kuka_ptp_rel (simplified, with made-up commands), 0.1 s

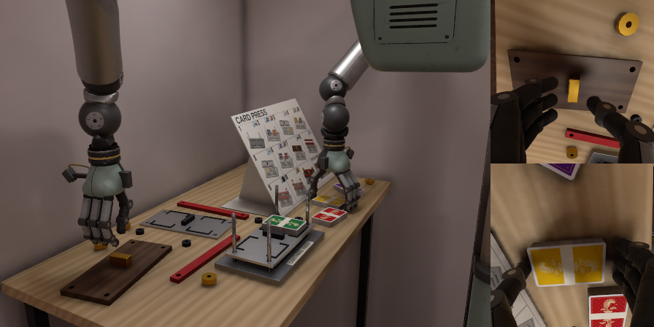R joints 69 71 -122 113 -41 -24 -46, 305 -382 820, 0 0 -100, -98 20 0, 102, tips 0 -61 145, 23 60 147, 0 59 147, -23 59 147. L joints 88 19 -128 73 -52 9 -113, 585 172 888, 0 0 -100, 16 -99 0, 35, tips 0 27 145, 23 -26 147, 0 -26 147, -23 -25 146. Torso joints 879. Base. Camera -42 741 1250, 47 -84 -27, -88 -48 -2

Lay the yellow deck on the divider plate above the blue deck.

R: GRIP(95.1)
R: SET_thumb({thumb_x 0.0, thumb_y 3.0, thumb_z 0.0})
R: SET_index({index_x 0.0, index_y -4.0, index_z 0.0})
R: SET_middle({middle_x 0.0, middle_y -4.3, middle_z 0.1})
R: SET_ring({ring_x 0.0, ring_y -3.8, ring_z 0.1})
